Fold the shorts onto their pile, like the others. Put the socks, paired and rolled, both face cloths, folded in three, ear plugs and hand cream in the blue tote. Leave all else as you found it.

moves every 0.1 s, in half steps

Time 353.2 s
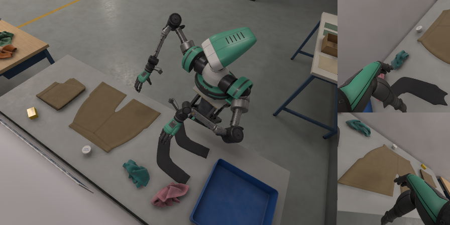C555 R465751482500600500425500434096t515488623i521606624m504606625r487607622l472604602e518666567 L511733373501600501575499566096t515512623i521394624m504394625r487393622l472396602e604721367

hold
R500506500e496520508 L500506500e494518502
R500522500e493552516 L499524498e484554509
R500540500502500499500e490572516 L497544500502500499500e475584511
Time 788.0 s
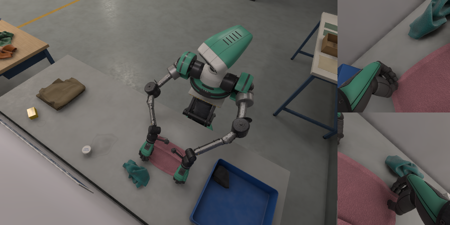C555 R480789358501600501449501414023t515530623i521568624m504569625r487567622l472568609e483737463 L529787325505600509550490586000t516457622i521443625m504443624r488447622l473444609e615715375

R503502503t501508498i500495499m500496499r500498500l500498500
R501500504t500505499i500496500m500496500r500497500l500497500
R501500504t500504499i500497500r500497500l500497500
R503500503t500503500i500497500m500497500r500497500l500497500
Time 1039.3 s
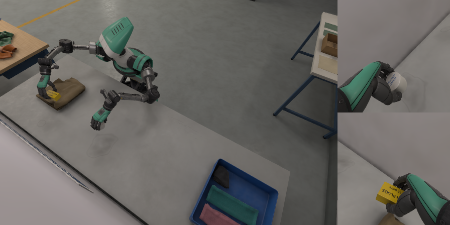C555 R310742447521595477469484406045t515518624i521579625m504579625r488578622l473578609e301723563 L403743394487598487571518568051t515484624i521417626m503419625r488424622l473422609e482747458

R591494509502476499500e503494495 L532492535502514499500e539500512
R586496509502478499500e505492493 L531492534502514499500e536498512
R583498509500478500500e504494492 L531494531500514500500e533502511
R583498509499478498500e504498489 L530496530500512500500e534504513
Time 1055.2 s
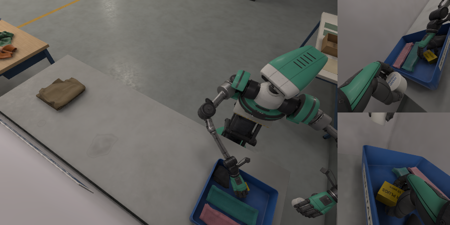C555 R627786307531595494528485405057t515511625i521583625m504583625r487584622l472586609e570718406 L681740280484598493590517540051t515484625i521418626m504419625r488424622l473422609e769715349

hold
Rt500498500i500502500m500502500r500502500l500501500
hold
hold
Rl500501500
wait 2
R501490502t500499500
R501480502i500501500m500501500r500501500l500501500 L500498500500502500500
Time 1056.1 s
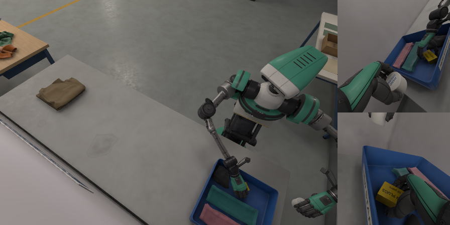C555 R627785307531595494527485405062t515508625i521585625m504585625r487586622l472588609e570717406 L681740280484598493590517540051t515484625i521418626m504419625r488424622l473422609e769715349

R501468502
R500462500t500499500 L500498500500502500500
R500456500 L501498502500502500500
R500452503
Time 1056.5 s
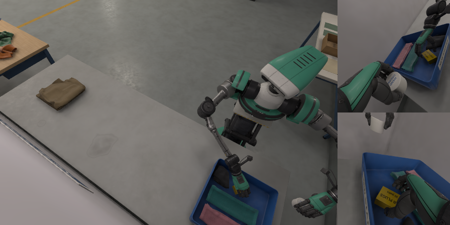C555 R627777307531595493527485405064t515507625i521586625m504586625r487587622l472589609e569714407 L681740280484599493591517539051t515484625i521418626m504419625r488424622l473422609e769716349

R498444504e491466508 L498500501
R496436508500502500500 L497500503
R492428512 L494498502
R489424517500502500500 L493498504
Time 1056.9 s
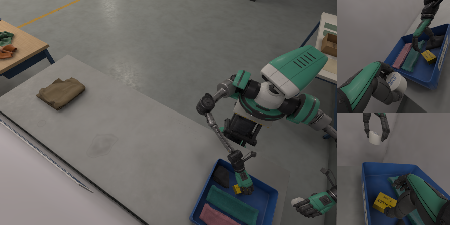C555 R626764309530595493526484405064t515507625i521586625m504586625r487587622l472589609e566707409 L680740280484599493591517539051t515484625i521418626m504419625r488424622l473422609e768716348

R488426520500504500500 L490498503
R484436521500504500500 L488498505
R475450526501506502500e480466532 L481500508
R466460534501508504500 L472500510
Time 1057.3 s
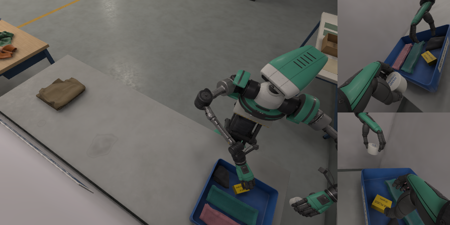C555 R622750313530595492523484404064t515507625i521586625m504586625r487587622l472589609e562699415 L678740281484599493591517539051t515484625i521418626m504419625r488424622l473422609e767716348

R452464543500512506500 L462500517
R440468550500516506500 L451502520
R433474557501518507500 L446504522
R431476558499518508500e474480574 L444506524
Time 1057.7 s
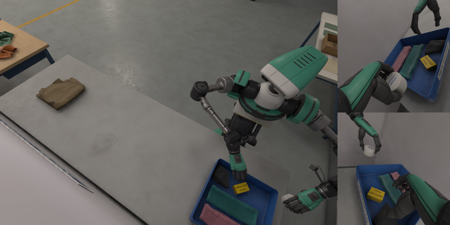C555 R610743323524596488512485402064t515507625i521586625m504586625r487587622l472589609e555695428 L668741285484599493591517539051t515484625i521418626m504419625r488424622l473422609e763719344

R433480554499518508500 L449506520
R438484550499518508500 L455506517
R443490548502518509500 L460510515500502503500
R446492545503518510500 L465516514
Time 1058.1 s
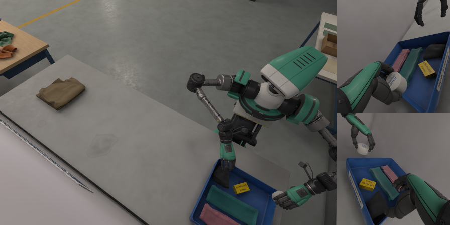C555 R596740334517597484500484401064t515507625i521586625m504586625r487587622l472589609e551693443 L658743288484598493591517538051t515484625i521418626m504419625r488424622l473422609e758722341

R447492542502518512500 L468522514500500500500
R448494544502518512500 L469526513
R450494543502518512500 L471530512
R451494541502518512500e501500541 L472530510
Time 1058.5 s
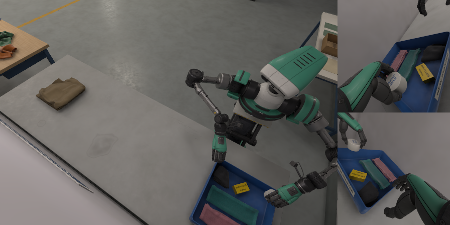C555 R584738344506598483487484402064t515507625i521586625m504586625r487587622l472589609e550695454 L651749291484599493591517538051t515484625i521418626m504419625r488424622l473422609e754725340

R457496536503516510500e500500537 L474530509
R463496531502514509500e502502530 L480528507
R471498524501512507500 L484524506
R480498517502508506500 L490518503
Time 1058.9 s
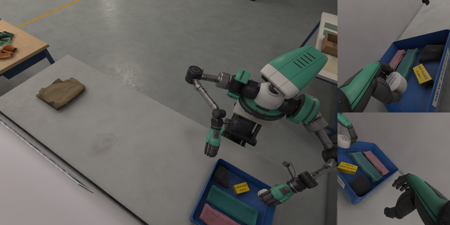C555 R575738350498599484478484404064t515507625i521586625m504586625r487587622l472589609e550695462 L646755293484599494591517538051t515484625i521418626m504419625r488424622l473422609e751728340

R489498509 L496506501e500496500
hold
L501498502
hold
